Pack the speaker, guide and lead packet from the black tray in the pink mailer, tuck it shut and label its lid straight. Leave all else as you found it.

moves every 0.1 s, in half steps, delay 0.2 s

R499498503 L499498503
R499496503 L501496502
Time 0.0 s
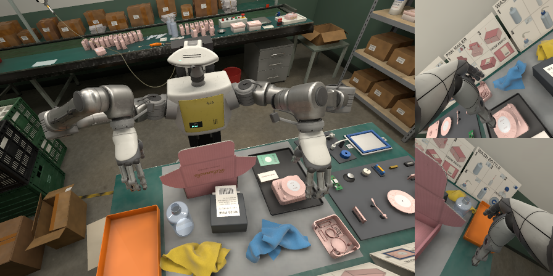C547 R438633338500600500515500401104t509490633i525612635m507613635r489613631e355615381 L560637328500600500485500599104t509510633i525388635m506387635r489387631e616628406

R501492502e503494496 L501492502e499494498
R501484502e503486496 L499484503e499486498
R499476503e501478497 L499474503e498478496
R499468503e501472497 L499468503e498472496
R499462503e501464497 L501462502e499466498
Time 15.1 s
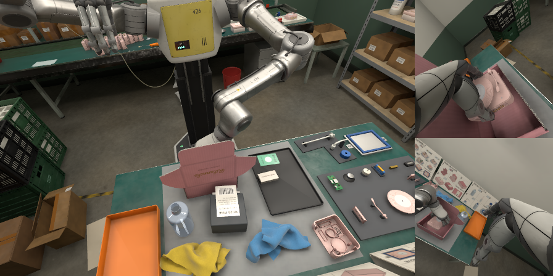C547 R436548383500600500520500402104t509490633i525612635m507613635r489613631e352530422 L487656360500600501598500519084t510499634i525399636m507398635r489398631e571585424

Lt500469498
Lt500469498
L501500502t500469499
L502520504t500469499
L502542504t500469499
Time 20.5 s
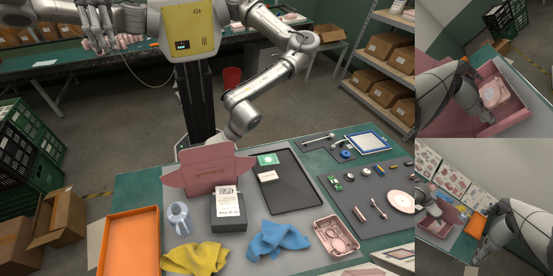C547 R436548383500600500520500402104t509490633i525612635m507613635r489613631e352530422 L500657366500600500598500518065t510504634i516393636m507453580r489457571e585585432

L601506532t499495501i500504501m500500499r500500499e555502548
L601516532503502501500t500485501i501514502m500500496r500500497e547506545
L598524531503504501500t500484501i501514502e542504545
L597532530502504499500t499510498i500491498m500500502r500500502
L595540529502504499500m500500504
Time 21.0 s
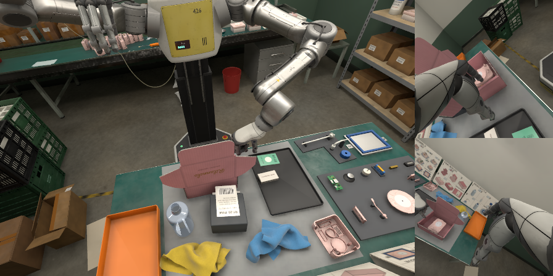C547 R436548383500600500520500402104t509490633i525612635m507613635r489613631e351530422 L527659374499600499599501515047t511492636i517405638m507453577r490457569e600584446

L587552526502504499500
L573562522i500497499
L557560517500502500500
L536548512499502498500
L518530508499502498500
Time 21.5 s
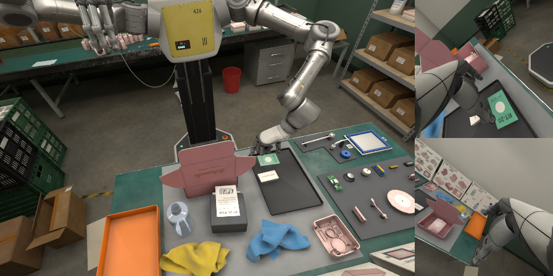C547 R436548383500600500520500402104t509490633i525612635m507613635r489613631e352530422 L550673380499600500599501512065t510505634i516393636m507453580r489456571e606591455

hold
hold
hold
hold
L499500503
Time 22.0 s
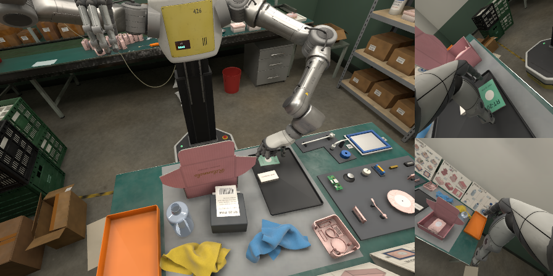C547 R436548383500600500520500402104t509490633i525612635m507613635r489613631e352530422 L553678381500600500599500511066t509505634i516393636m507453580r489456571e606593456

L499504503500498500500e495502496
L499508503500496500500e495502496
L499508503500494500500e496504497
L500508504501494502500e497508499
L500508504499496503500e497508499
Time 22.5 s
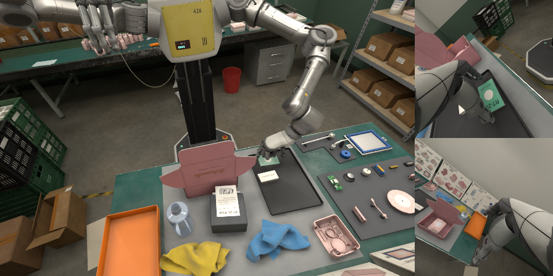C547 R436548383500600500520500402104t509490633i525612635m507613635r489613631e352530422 L553680381500600500599500513066t509505634i516393636m507453580r489456571e606593456

L500510504498498501500
L499510503500498500500
L499510503
L499510503
L501510502
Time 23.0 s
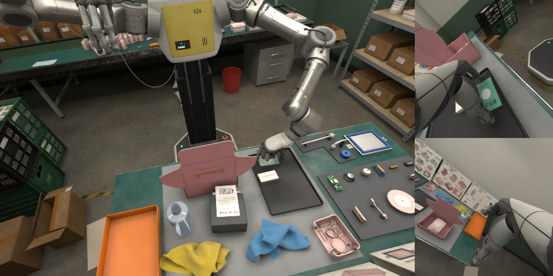C547 R436548383500600500520500402104t509490633i525612635m507613635r489613631e352530422 L553683382499600500599501516066t509505634i516393636m507453580r489456571e605595456

L501508502
L501498502t500499500
hold
L501498502
hold
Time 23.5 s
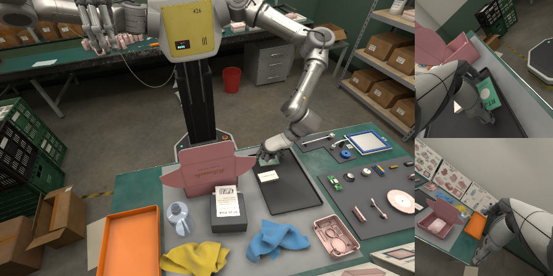C547 R436548383500600500520500402104t509490633i525612635m507613635r489613631e352530422 L553684382499600500599501516066t510505634i516393636m507453580r489456571e605595456

hold
hold
Lt501496500i500503500
L498500501498500501500t501493500i500507500
Lt502490500i500509500
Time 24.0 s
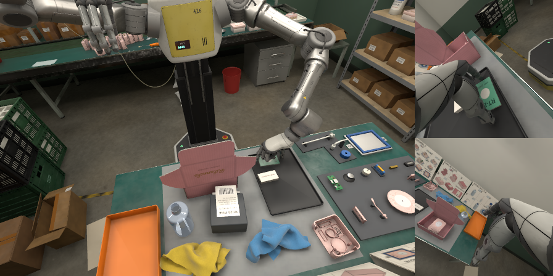C547 R436548383500600500520500402104t509490633i525612635m507613635r489613631e352530422 L553684382499600500599501516065t510504634i516394636m507453580r489456571e605595457

Lt502488501i500510500
Lt502487501i500510500
Lt500496500i500501500
Lt500492501i500504501m500500498r500500498
Lt500491501i500506501m500500496r500500497
Lt500490501i500508501r500500497
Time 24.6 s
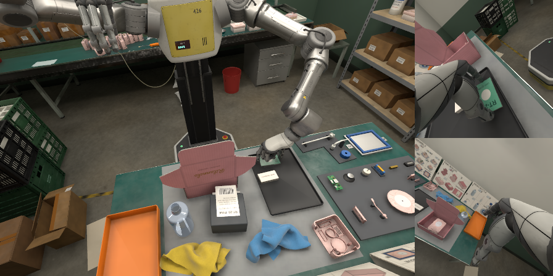C547 R436548383500600500520500402104t509490633i525612635m507613635r489613631e352530422 L553683381499600500599501516054t511498633i516402636m507453580r489456571e605595457

Lt500491500m500500497r500500497
Lt500491500m500500497r500500497
Lt500491500i501507500m500500497r500500497
L501502502t500491500m500500497r500500497
L502498495t500491500m500500497r500499497
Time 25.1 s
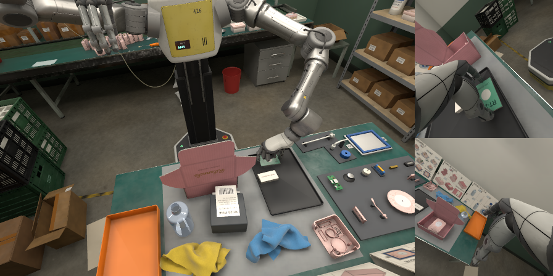C547 R436548383500600500520500402104t509490633i525612635m507613635r489613631e352530422 L553683381499600499599501516053t511497634i516403636m507453574r490456566e605595457

L502494487t500491500m500500497
L503482485t500492501m500499498r500499499
L502474487t501491500i500508500r499499499
L502472492t500493500i500506500m500499499
L501476497t500493499i500506499r500499499
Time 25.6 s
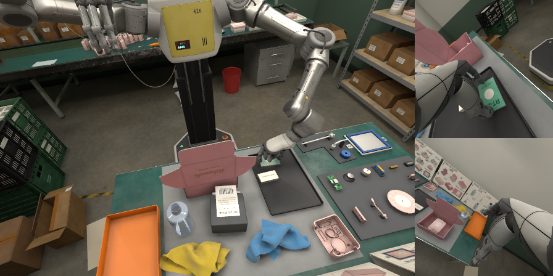C547 R436548382500600500520500402104t509490633i525612635m507613635r489613631e352530422 L554680378498600500599502516041t512488634i517410636m507452570r489455562e605594455

L500484500t500502500i499499500m500500507r500501506
Li499497500m500500508
Lr500501506
Lm500501505r500501505
L500500504t499504500i500496500
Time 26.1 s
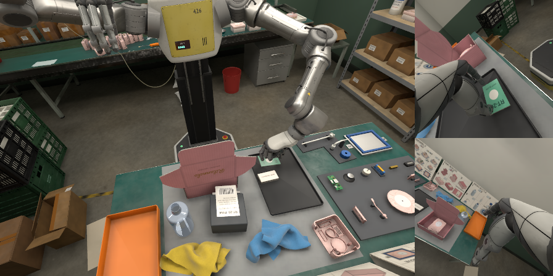C547 R436548383500600500520500402104t509490633i525612635m507613635r489613631e352530422 L554677378499600500599502516039t512487634i516412636m507452577r489456568e605593455

L500502509t499507500i500492500
L500506513t498509500i500490500
L500508516t498510500i500490500
L500510513t498511500i500490500
L500510509i500492500
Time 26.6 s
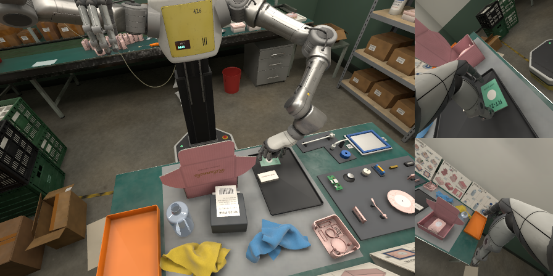C547 R436548383500600500520500402104t509490633i525612635m507613635r489613631e352530422 L554679380499600499599501516054t511497634i516400636m507453580r489457572e606593456

L499510507502500499500i500496500
L500510504
L499510503
L499510503
L499508503
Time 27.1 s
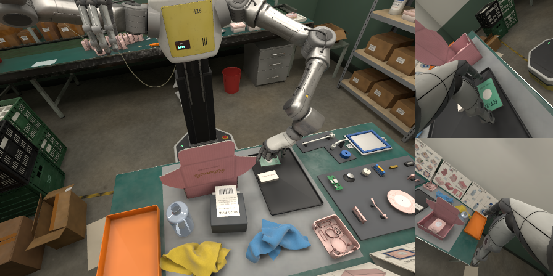C547 R436548383500600500520500402104t509490633i525612635m507613635r489613631e352530422 L554682381499600500599501516066t510505634i516393636m507453580r489457572e605595457

L499504503
L498502501
hold
hold
L501498502t500498500
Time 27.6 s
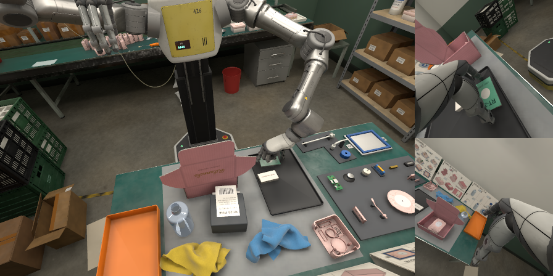C547 R436548383500600500520500402104t509490633i525612635m507613635r489613631e352530422 L554683381499600500599501516066t509505634i516393636m507453580r489457572e605596456

Lt500492501i501506501m500500497r500500498
Lt500490502i501508502r500500497
Lt500492501i500506501m500500496r500500497
Lt500495500i500502500m500500497r500500497
L502500504500504500500t500498500m500500497r500500497
L504500503498510501500t499499500i500499500m500500497r500500497
L507498501498516501500t499499500m500500497r500499497
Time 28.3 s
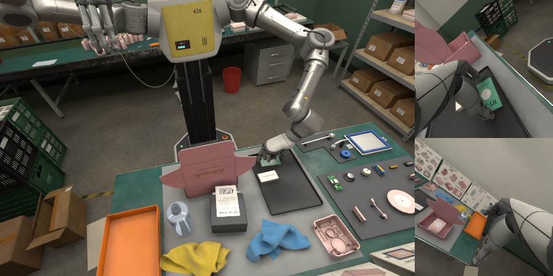C547 R436548383500600500520500402104t509490633i525612635m507613635r489613631e352530422 L554683381499600500599501515056t511498635i516399637m507453576r489457567e605596456

L513500500501520502500t499499500
L515500499501524502500t499500500m500499499r500499499
L518500500500526500500
L520500499500526500500m500500501r500500501
L519500497500526500500t499501499
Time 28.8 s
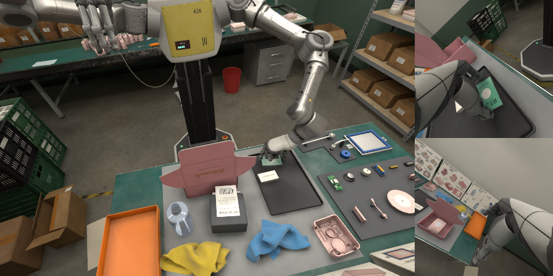C547 R436548383500600500520500402104t509490633i525612635m507613635r489613631e352530422 L557683380499600500600501498056t511497635i516398637m507452572r489455564e602597453

L519500497500522500500
L519500497500516500500
L516500496502510499500t499500500
L512500498t499499500
L508500498500502500500t499499500
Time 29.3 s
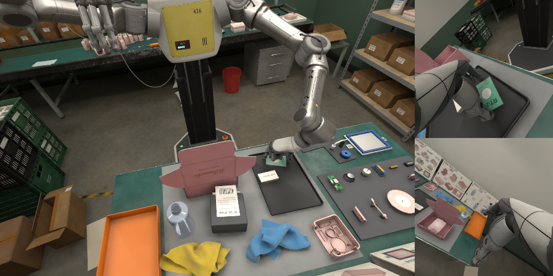C547 R436548383500600500520500402104t509490633i525612635m507613635r489613631e352530422 L562683379499600500598501479056t511498634i516398637m507453573r489455565e598598449

L506500499t499500500
Lt499500500
Lt499500500
Lt499500500
Lt499500500
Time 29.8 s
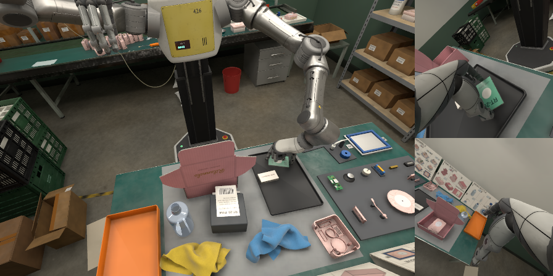C547 R436548383500600500520500402104t509490633i525612635m507613635r489613631e352530422 L564683378499600500597501477055t511497635i516398637m507453573r489455565e597598448

Lt499500500
L499498503t499501500m500500501r500500501e495496496
L499494503t499505500i500497499m500500504r500501504e496494493
L501486502t499508499i500494498m500500506r500501506
L499478503t499508499m500500506
L499474503
L499476503
L499484503
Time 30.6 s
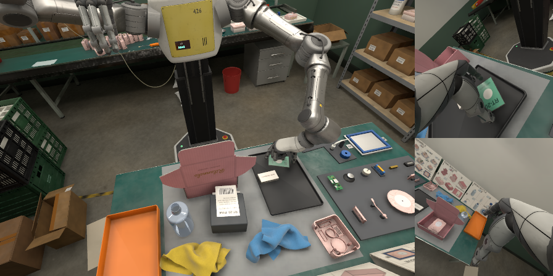C547 R436548383500600500520500402104t509490633i525612635m507613635r489613631e352530422 L564680378499600500597501478067t509506634i516392635m507453580r489457571e599596448

hold
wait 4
Li500499500
Lt500501500i500498500
Lt500503500i500497500
Li500498499
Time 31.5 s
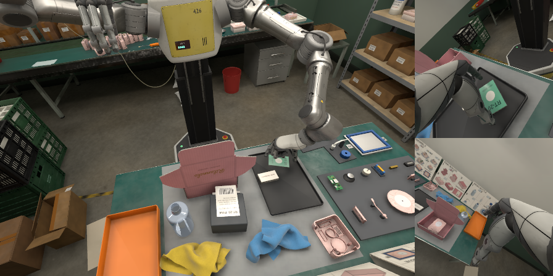C547 R436548383500600500520500402104t509490633i525612635m507613635r489613631e352530422 L564678378499600500597501478069t509507634i516391635m507453580r489456571e599595448

hold
Lt500501500
hold
hold
L499498503500490500500t500497501i500499500
L499498503500482500500t501494501i500503500
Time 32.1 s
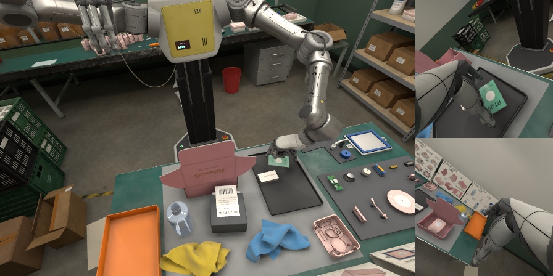C547 R436548383500600500520500402104t509490633i525612635m507613635r489613631e352530422 L564678378499600500597501478071t509511633i516393636m507453580r489456571e599595448

L500496504500472500500t501491501i500506500
L500496504500464500500t502490500i500509499
L499498503500462500500t502490500i500509499e521490523
L499498503498462501500t502491499i500503500
L499496503498460501500t501497500i500503500
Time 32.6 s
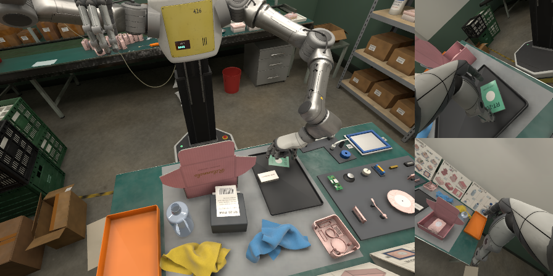C547 R436548383500600500520500402104t509490633i525612635m507613635r489613631e352530422 L564678379499600501600501501055t510499634i516402636m507453581r489456571e604593454

L499498503500460500500
L499496503500462500500t500497500i500508499m500500499r500500499
L499496503498462501500t500499500i500501499m500500499r501500500
L497498504498462501500t500497500i500502500
L500498504499460498500t500500499i500497500m500500501r500500501
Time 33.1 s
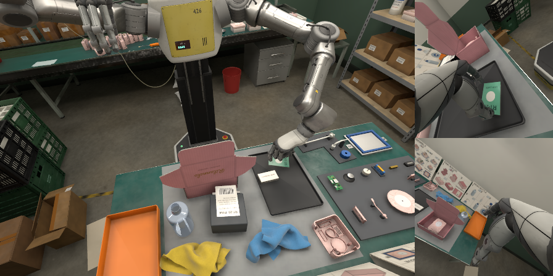C547 R436548383500600500520500402104t509490633i525612635m507613635r489613631e352530422 L564677378499600501593500536045t512492634i516410635m507453580r489456571e610590462

L499498503499460498500e512478510
L499498503498460501500
L499498503498462501500
L499498503499462498500
L497498504499462498500
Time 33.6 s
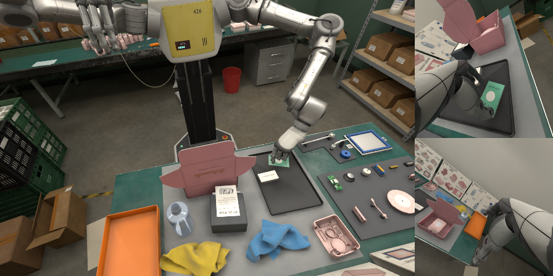C547 R436548383500600500520500402104t509490633i525612635m507613635r489613631e352530422 L564677379499600501574500567045t512492633i516407635m507453581r489456571e614586466

L497500504498460501500
L499500503498460501500
L499502503497460499500
L496504502499462498500
L496506502500464500500
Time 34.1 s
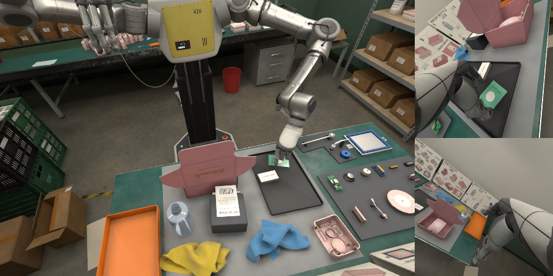C547 R436548383500600500520500402104t509490633i525612635m507613635r489613631e352530422 L564677379499600501546500589046t512492633i516407635m507453581r489456572e615597474

L498504501500472500500
L498502501499480498500
hold
hold
hold
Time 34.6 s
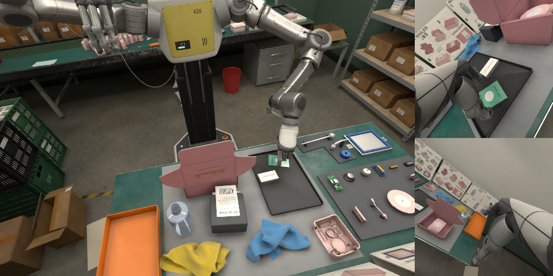C547 R436548383500600500520500402104t509490633i525612635m507613635r489613631e352530422 L563678379500600500521500598046t512492633i516407635m507453581r489456572e613605477

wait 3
L498500501
hold
hold
L499498503
hold
